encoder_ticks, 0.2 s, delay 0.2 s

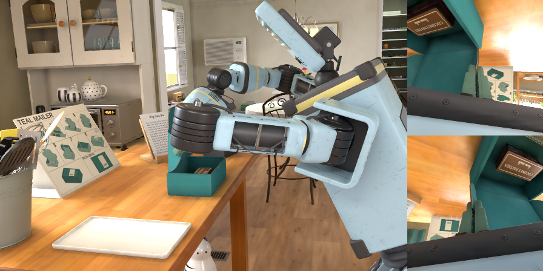R joints 137 34 -98 93 99 -68 15, 594 -109 1080, 34 29 -89, -70 72 -3, 2. L joints 132 49 -96 126 61 -66 63, 536 139 1064, 68 -25 -69, 37 93 3, 2. Torso joints 411. Base. Camera -121 1285 1365, 44 -88 -19, -90 -43 -5
3602,2437,935,3105,3172,1280,2218,2,3553,2603,958,3481,2744,1299,2769,2,411,0,0,2048

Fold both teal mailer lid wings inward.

3638,2439,896,3220,3033,1298,2553,0,3546,2489,942,3520,2614,1097,3065,0,410,0,0,2048
